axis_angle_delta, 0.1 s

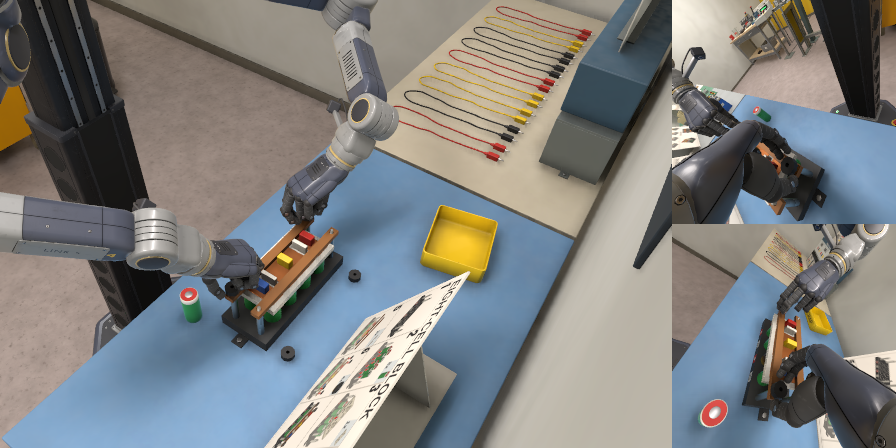R 402 -121 117, 0 -1 -100, 31 95 -1, 31, tips 15 24 124, 24 70 125, 6 70 125, -10 40 66, -22 39 59. L 404 96 116, 0 0 -100, 53 85 0, 31, tips 15 -24 125, 23 -70 126, 6 -70 125, -10 -40 66, -21 -39 59. Base. Camera 829 -519 889, -34 59 -73, 83 55 5

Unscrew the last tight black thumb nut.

right position: 0.1 0.1 0.0; rotation: 0.03 0.01 -1.00 11.6; thumb: -0.1 0.0 0.0; index: 0.0 0.0 0.0; middle: 0.0 0.0 0.0; ring: 0.0 0.0 0.0; little: 0.1 0.0 -0.1
left position: 0.1 0.1 -0.1; rotation: 0.00 0.00 -1.00 11.8; thumb: 0.0 0.1 0.0; index: 0.0 -0.1 0.0; middle: 0.0 0.0 0.0; ring: 0.0 0.0 0.0; little: 0.0 0.0 0.0
base: 0.0 0.0 0.0
